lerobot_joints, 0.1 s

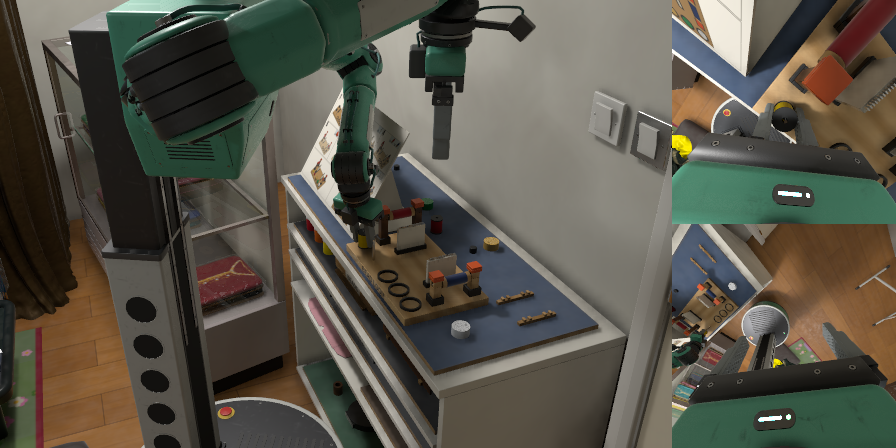R joints 132 61 -110 117 -65 97 -126, 467 -306 559, 0 0 -100, 0 -100 0, 110. L joints 46 52 -106 127 29 -82 149, 302 248 60, 11 18 -98, 86 -51 0, 30. Torso joints 800. Base. Camera 460 -1191 911, -13 86 -49, 99 14 -2
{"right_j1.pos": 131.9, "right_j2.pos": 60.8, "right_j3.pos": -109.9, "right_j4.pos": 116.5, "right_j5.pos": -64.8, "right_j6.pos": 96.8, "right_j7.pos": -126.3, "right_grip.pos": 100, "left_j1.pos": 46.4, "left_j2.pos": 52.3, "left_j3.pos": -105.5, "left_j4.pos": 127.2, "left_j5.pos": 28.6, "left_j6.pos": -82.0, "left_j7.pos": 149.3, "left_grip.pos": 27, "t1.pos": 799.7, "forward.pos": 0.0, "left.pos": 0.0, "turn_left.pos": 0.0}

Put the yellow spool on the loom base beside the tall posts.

{"right_j1.pos": 131.9, "right_j2.pos": 60.8, "right_j3.pos": -109.9, "right_j4.pos": 116.6, "right_j5.pos": -64.8, "right_j6.pos": 96.8, "right_j7.pos": -126.3, "right_grip.pos": 100, "left_j1.pos": 46.0, "left_j2.pos": 52.1, "left_j3.pos": -105.6, "left_j4.pos": 126.4, "left_j5.pos": 28.1, "left_j6.pos": -81.5, "left_j7.pos": 149.3, "left_grip.pos": 18, "t1.pos": 799.7, "forward.pos": 0.0, "left.pos": 0.0, "turn_left.pos": 0.0}
